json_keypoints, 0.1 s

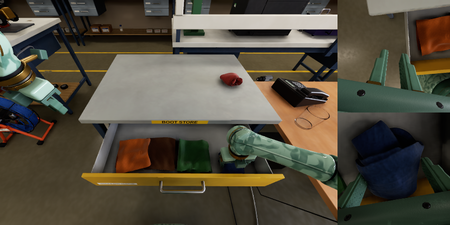R 396 -283 694, 0 -24 -97, 0 -97 24, 87. L 468 346 965, 18 1 -98, -33 -94 -7, 20. Base. Head 0 49. Camera 192 0 1260, 66 0 -75, 0 -100 0
{"right": {"points": [396.3, -254.4, 810.8, 395.7, -230.9, 681.5, 395.8, -334.9, 706.9]}, "left": {"points": [447.1, 345.2, 1083.4, 461.8, 327.1, 964.0, 475.2, 364.9, 966.7]}, "base": [0.0, 0.0, 0.000], "head": [0.000, 0.849]}

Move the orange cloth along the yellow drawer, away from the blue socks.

{"right": {"points": [395.7, -253.3, 812.1, 394.9, -226.0, 681.7, 395.5, -338.6, 709.7]}, "left": {"points": [447.1, 345.3, 1083.4, 461.8, 327.3, 963.9, 475.2, 365.0, 966.6]}, "base": [0.1, 0.0, 0.000], "head": [0.000, 0.848]}
